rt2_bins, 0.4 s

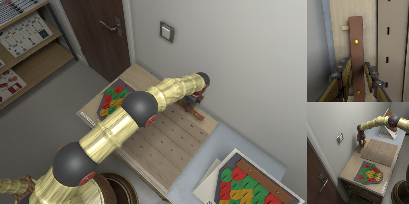R 799 -86 51, -1 0 -100, -100 0 1, 28. Base. Camera 284 -223 1042, 36 29 -89, 65 -76 2

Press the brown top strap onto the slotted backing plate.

0 112 166 155 128 128 128 205 128 128 128
